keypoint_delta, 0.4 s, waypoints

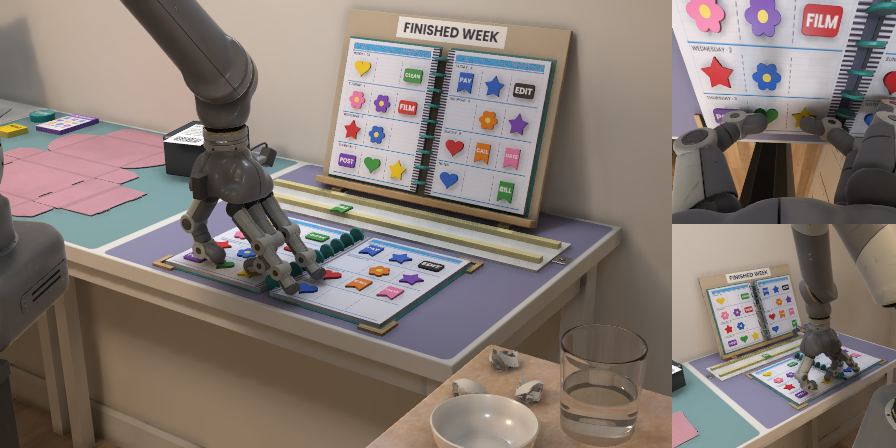R -155 576 1320, 1 100 0, 81 -1 -58, 39, tips 0 -33 156, 30 122 159, 0 30 158, -30 125 157. Base. Camera 589, -1 36 93, 100 2 0

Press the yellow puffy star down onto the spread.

R512474516507500494494500503t500503501i500503498m500496501r500500500 B500500500
